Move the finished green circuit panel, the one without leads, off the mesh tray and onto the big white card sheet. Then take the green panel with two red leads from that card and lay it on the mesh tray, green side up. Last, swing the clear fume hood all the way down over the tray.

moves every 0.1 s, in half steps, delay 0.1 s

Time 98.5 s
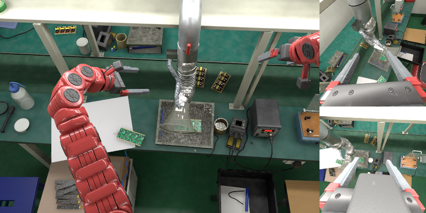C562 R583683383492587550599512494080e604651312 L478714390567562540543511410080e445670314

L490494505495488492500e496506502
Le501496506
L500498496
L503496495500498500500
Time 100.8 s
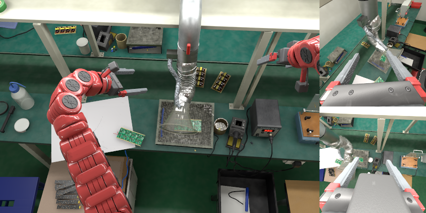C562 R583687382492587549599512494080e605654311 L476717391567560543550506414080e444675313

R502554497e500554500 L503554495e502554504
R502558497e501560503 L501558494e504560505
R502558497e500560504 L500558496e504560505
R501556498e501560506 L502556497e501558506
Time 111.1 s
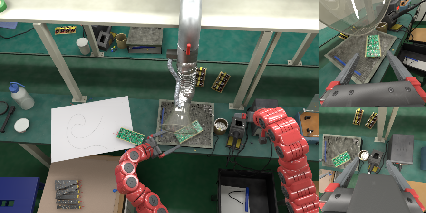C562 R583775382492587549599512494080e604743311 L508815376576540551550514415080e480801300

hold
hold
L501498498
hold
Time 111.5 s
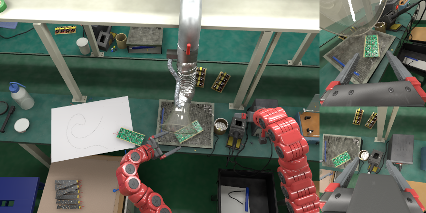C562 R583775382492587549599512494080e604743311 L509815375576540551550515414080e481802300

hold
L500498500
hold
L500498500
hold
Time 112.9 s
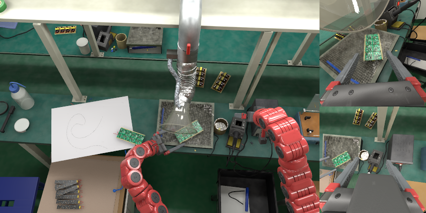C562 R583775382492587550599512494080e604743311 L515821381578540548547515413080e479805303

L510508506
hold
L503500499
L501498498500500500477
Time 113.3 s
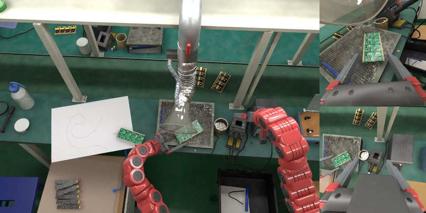C562 R583775382492587549599512494080e604743311 L517824383577540549547515413080e480807304

hold
hold
hold
hold
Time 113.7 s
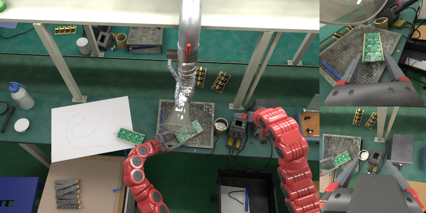C562 R583775382492587550599512494080e604743311 L517824383578540549547515413061e480807304

L499488494
L494478491502500501494
L485466483
L474460474
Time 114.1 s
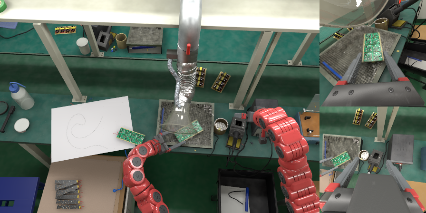C562 R583775382492587549599512494080e604743311 L516823383577540549547515413060e480806304

L462460467
L453466461
L456474468
L468484473
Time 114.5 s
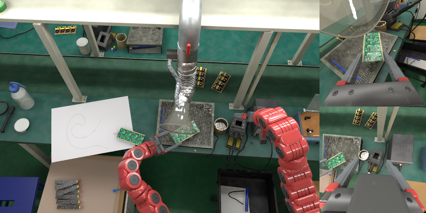C562 R583775382492587549599512494080e604743311 L511817378577540550548516413060e478805302

L479488485
hold
hold
hold
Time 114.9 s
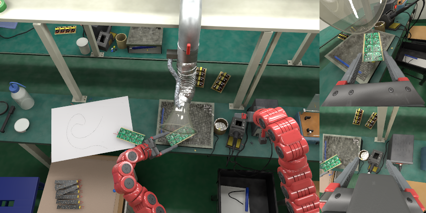C562 R583775382492587549599512494080e604743311 L506815375577540549547515413060e475804301

hold
L486496503498498499500
L469498509498494499500
L442498518497486498500
L420498523497480498500
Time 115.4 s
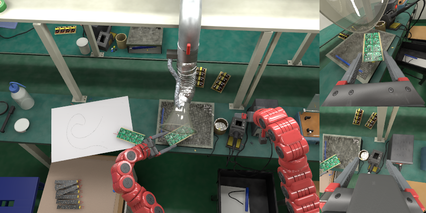C562 R583775382492587550599512494080e604743311 L504815376577541549548515413060e473803301

L394498526494476499500
L376498524492472497500
L367500520492470497500
L363500518492468497500
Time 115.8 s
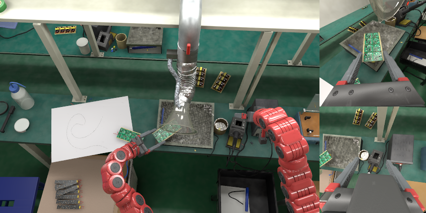C562 R583775382492587550599512494080e604743311 L489815380571542557558511419060e461801299

L362502517492466497500
L360502516492466497500
L359504513492466497500
L359504511492466497500
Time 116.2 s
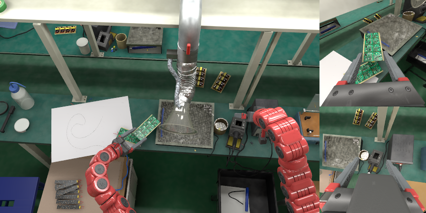C562 R583775382492587550599512494080e604743311 L466816384561544566572506431060e447797295

L359506511492464497500
L360504509491464499500
L368504507491466499500
L375502507493466500500
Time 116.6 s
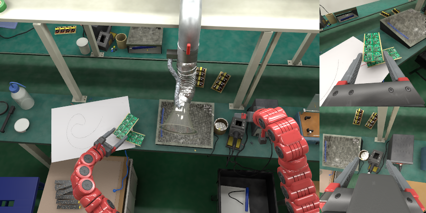C562 R583775382492587550599512494080e604743311 L442818386548546575584501446060e434790292

L398504505496472500500
L420508504496476500500
L445526501497484501500
L462540500497488501500
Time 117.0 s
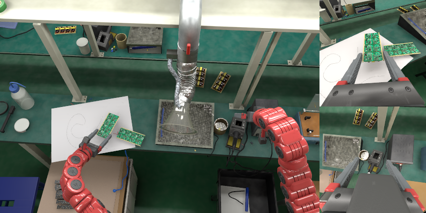C562 R583775382492587550599512494080e604744311 L423819387535549580592499460060e427784291

L481546500
L489544498
L496534500
L499526497
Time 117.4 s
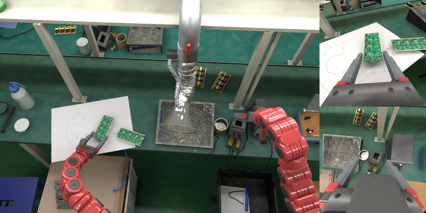C562 R583775382492587550599512494080e604744311 L418826387531550581594498465060e427786292

L501514498
L502506497500500500520
L504500498
hold
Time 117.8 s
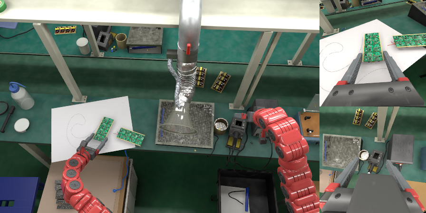C562 R583775382492587550599512494080e604743311 L418830387531550581594499465061e427788292

L503496499
hold
hold
hold
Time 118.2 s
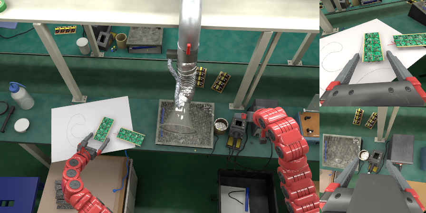C562 R583775382492587549599512494080e604743311 L418830387531550581594498465080e427788293

hold
hold
hold
L503494495
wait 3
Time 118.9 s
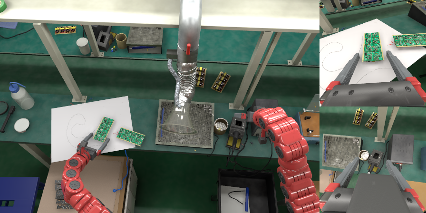C562 R583775382492587549599512494080e604743311 L418830387531550581594498465080e427788292

L503496499
hold
L503494499
L504484498
L504472498
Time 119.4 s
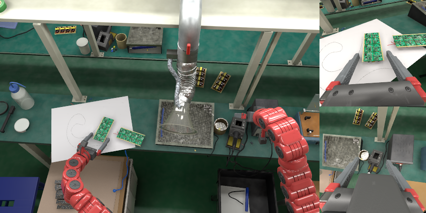C562 R583775382492587549599512494080e604743311 L418830387531550581594498465080e427788292

L505454496499496502500
L509446494496492502500
L520450494492486502500e523478482
L530468490487480499460e538482481
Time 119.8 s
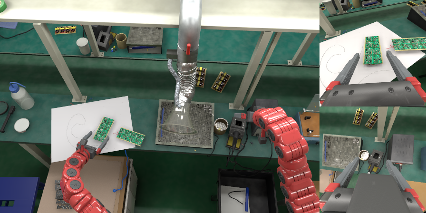C562 R583775382492587549599512494080e604743311 L418824387529551581594499467080e427785291

Re504496500 L538486488484472499460e553484479
L546494491483468501460e568488486
L552490497488474504460e579514505
L539490494491478504460e593546525
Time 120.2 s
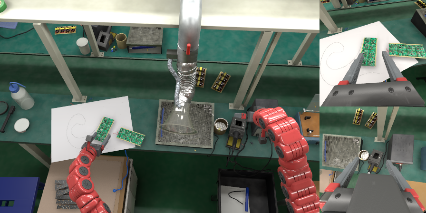C562 R583775382492587549599512494080e605743311 L424822386518558579598497481049e435782287

L522494490492480502466e597558537
L511504483490478501500e597550542
R501498498 L519508481488476500500e607538548
L531510477487472501500e626528555
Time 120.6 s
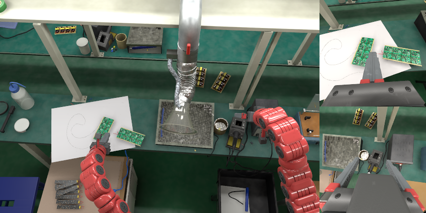C562 R583775383492587549599512494080e604743311 L429820385507562578600497493000e451790291

L542512474485470502500e638520555
L544514471482470503500e631516551
L541512472485472502500e610514543
R499496497 L534506479486478503500e583510533
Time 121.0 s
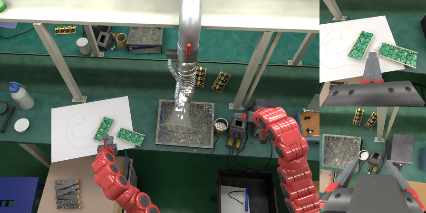C562 R583775383492587549599512494080e604743311 L434822381495568574600497510000e472793299

L526502485491484504500e555508525
Le531506515
hold
hold
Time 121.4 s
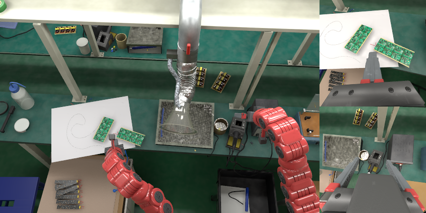C562 R583775382492587549599512494080e604743311 L439823378486572569598499520000e483795303

hold
L501498498
hold
L500500500
L499504506
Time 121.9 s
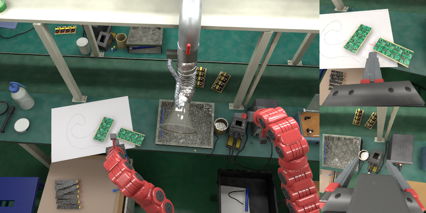C562 R583775382492587549599512494080e604743311 L439823378486572568598500521000e483795304

L499512513
L497520520
L498528518
L499534513
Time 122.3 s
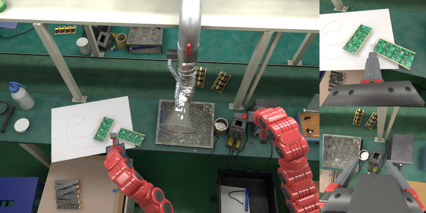C562 R583775382492587549599512494080e604743311 L439825380485572568598500521000e482796304

L501528513
L504518517500498500500
L509508527
L509504539500500500500
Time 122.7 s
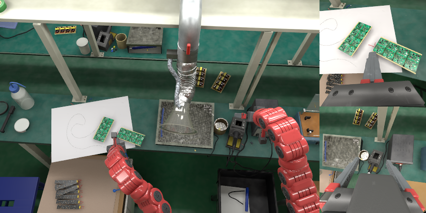C562 R583775382492587550599512494080e604743311 L438830383485572568598500521000e481799304

L510500549
L512496552
L519494549
L520494543
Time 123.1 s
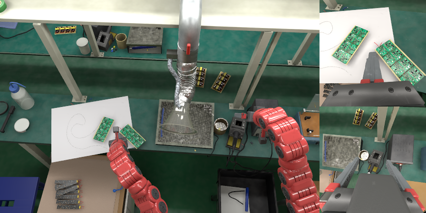C562 R583775382492587550599512494080e604743311 L440831391485572567598500521000e478797306

L519494533
L514494523
L510488511
L504476500500500500540
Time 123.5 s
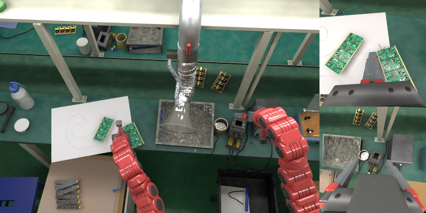C562 R583775382492587550599512494080e604743311 L443831397485572568598500521000e476795309

L505466489502498501540
L513464480503494502540
L532470468506490501540e575522500
Re500504507 L550476458508482503540e612534499
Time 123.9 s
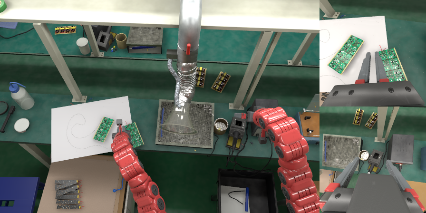C562 R583775382492587549599512494080e604743311 L444827396484572568598500522019e478794309

L571484443510476504540
L585488428511472505532
L586488419513470506500
R500498496 L580490421510472506500
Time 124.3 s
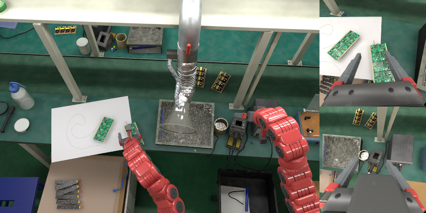C562 R583775383492587549599512494080e604743311 L454823388476567570595500533077e500800307

L565492434508476505500e626510454
L547494452507482504500e592502463
L529494469
L515496483
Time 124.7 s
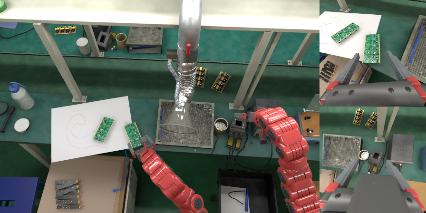C562 R583775382492587549599512494080e604743311 L465822377465562570589500545080e522802299

hold
hold
L499498497
hold
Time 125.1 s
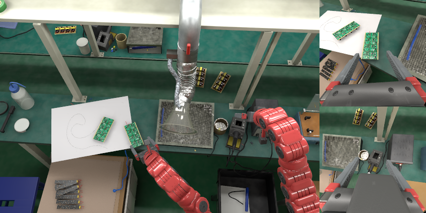C562 R583775382492587550599512494080e604743311 L467822375463562570588500547080e526802298

hold
L498498499
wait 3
L496502500500504500500
L490508501500508500500
L483518504500512500500
L479524508500516500500
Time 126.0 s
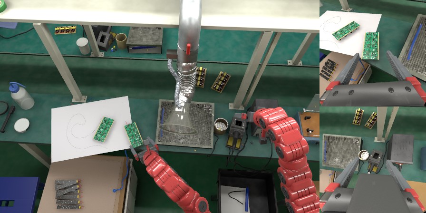C562 R583775382492587549599512494080e604743311 L467823375464562570589500545080e525802298

L479526511500514500500
L484526511500512500500e463522503
L488522511e471524501
L491518511
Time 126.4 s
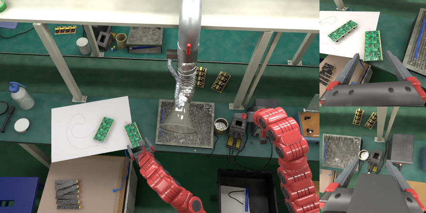C562 R583775382492587550599512494080e604743311 L463827377470562573592500538080e519805298

hold
hold
hold
L501498498500500500477
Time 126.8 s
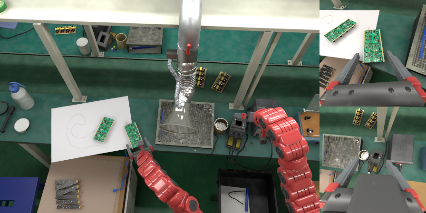C562 R583775382492587550599512494080e604743311 L462830379471562573593500537080e516807298

hold
hold
hold
hold
L501498498500500500494
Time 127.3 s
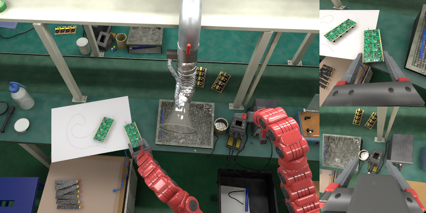C562 R583775382492587549599512494080e604743311 L462830379471562573593500537061e516807298

L501496498
L500486496
L503470492
L502446489
L503430488502500501500
L505432489
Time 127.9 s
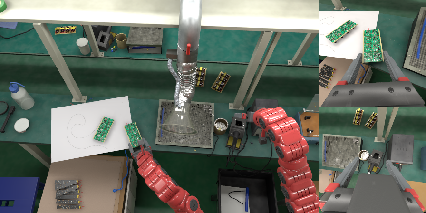C562 R583775382492587549599512494080e604743311 L463827378471562573593500537060e517805299

L505446492
L501464494
hold
hold
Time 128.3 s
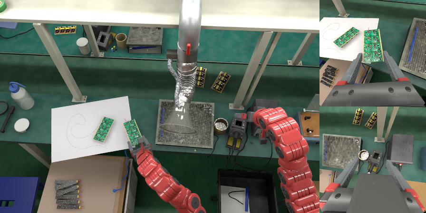C562 R583775382492587549599512494080e604743311 L463817376471562573593500537060e517800301

hold
hold
L507496500502504501500
L515496502504510500500
L530494505506520501500
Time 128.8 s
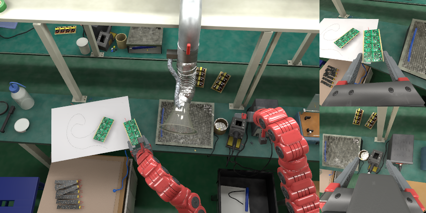C562 R583775382492587549599512494080e604743311 L464816376471561574593501536060e517800301

L542494508506528501500
L556494509508536503500
L566494511509540501500
L574494511511544502500
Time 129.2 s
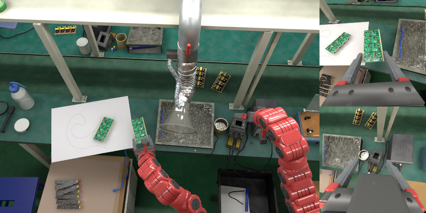C562 R583775382492587549599512494080e604743311 L471816378483558580598500520060e518800299

L576496507511544502500e491516487
L577498506511546502500e481526488
L578500504511546502500e480526490
L576498503511546502500
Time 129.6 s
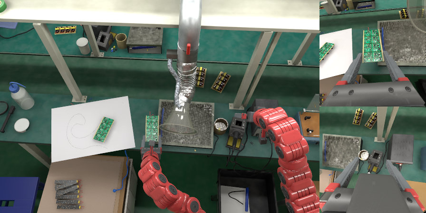C562 R583775382492587549599512494080e604743311 L484816379504553584600501495060e517802297

L575500500510546504500
L576498496508546503500
L573498494508544503500e476514501
L568500493506542501500e470518503
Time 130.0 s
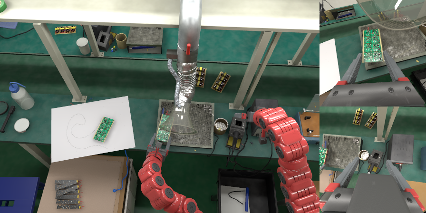C562 R583775382492587549599512494080e604743311 L496816380525549583595504469060e515804296

L564506500504538500500e471520505
L555514518504528500500e483510513
L550522534503520499500e489512514
L536524537
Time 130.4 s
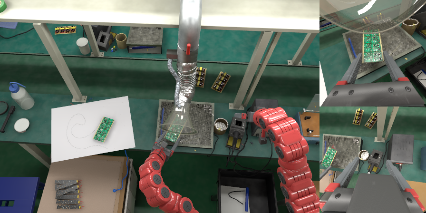C562 R583775382492587550599512494080e604744311 L507818381541547578587506451060e511807297

L523526531
L512524519
L504522512
L501514506
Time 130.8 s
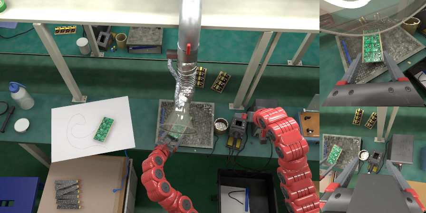C562 R583775382492587550599512494080e604744311 L511822386543547577585506448060e510808298

L499506502500500500520
hold
hold
L501498498
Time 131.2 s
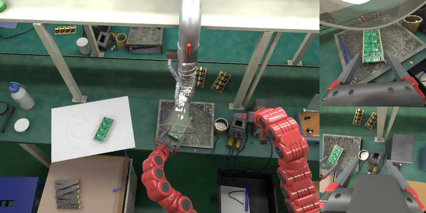C562 R583775382492587550599512494080e604744311 L511824387543547577585506448080e510809298

hold
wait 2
L496488491
L491476480
L486462470
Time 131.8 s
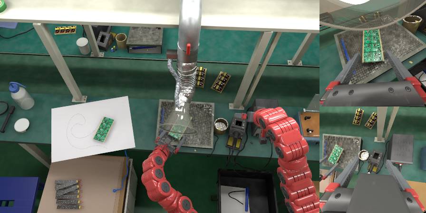C562 R583775382492587549599512494080e604744311 L511823386543547577585506448080e510809298

L484454466502502501500
L477454476502508504500
L470456491506514506500
L462458512511524509500e413482526
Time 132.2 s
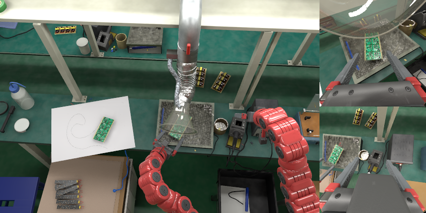C562 R583775382492587550599512494080e604744311 L508816382544547577584507447080e509806298

Re499500502 L457458523514532511460e383484528
Re501500503 L453458522515536514460e365480527
Re502500504 L450458511515538514460e361468519
L453448496514540516462
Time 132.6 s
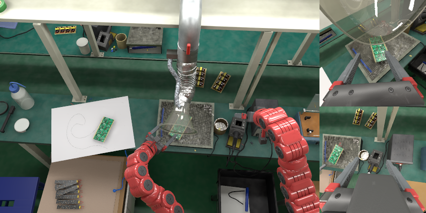C562 R583775382492587550599512494080e604744311 L501810385554545571573517434065e493803302

L456442480513542517500
L460430466512542519500
L465422457511540521500
L479406451511540524500
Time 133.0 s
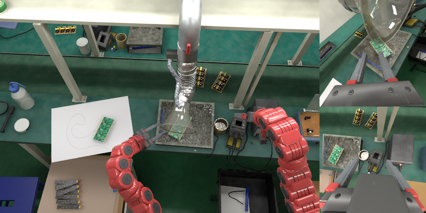C562 R583775382492587550599512494080e604744311 L494800383565546560553529421034e471794304

L489392450511538524500
L499380450511538524500
L506376452511534524500
L511372453511532524500
